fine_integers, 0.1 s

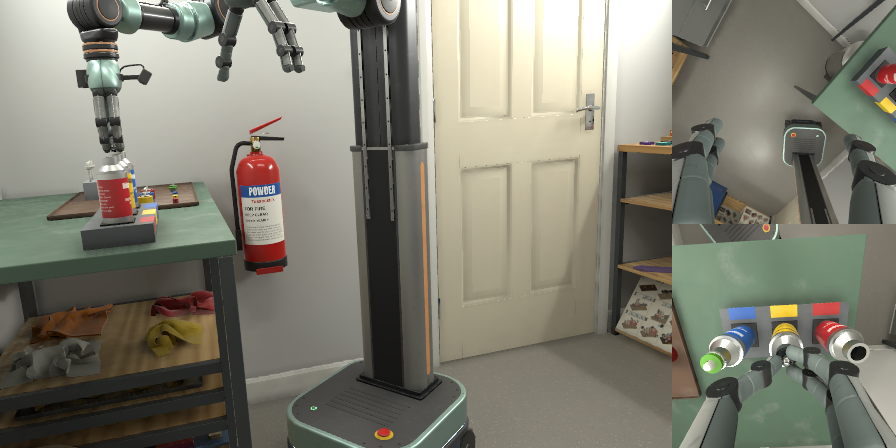R 634 -125 1032, 0 0 -100, 58 82 0, 3, tips 0 -10 146, 12 10 147, -12 9 147. L 596 233 1135, 0 0 -100, 0 -100 0, 126, tips 0 75 145, 12 -74 147, -12 -74 147. Base. Camera 1184 843 1058, -76 -62 -20, -62 78 -6
63449,-12480,103167,9491,29936,29,325,0,-1044,14575,1151,1045,14709,-1151,937,14708,59575,23332,113452,31414,-7,-35,12610,0,7514,14545,1151,-7408,14654,-1152,-7408,14653,0,0,0

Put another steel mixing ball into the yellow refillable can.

63453,-12461,103182,9486,29938,34,0,0,-753,14453,1151,841,14609,-1152,657,14620,59589,23342,113442,31423,-8,-37,12610,0,7516,14543,1152,-7410,14652,-1151,-7410,14652,-1,-4,-2
